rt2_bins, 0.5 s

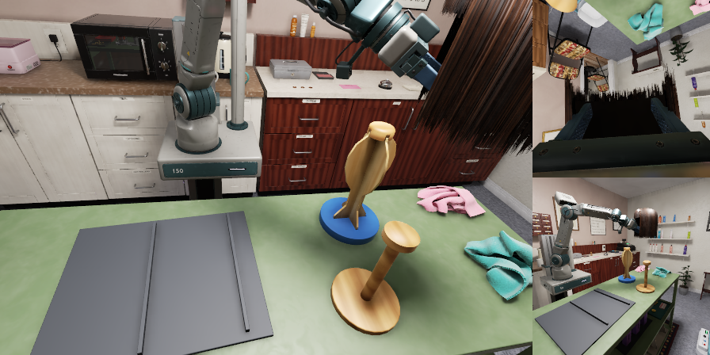R 562 428 1268, 50 72 -49, -82 57 0, 88. Base. Camera 925 72 1389, -78 17 -60, 16 98 8

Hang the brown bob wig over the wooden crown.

0 82 148 142 127 128 69 0 128 128 128
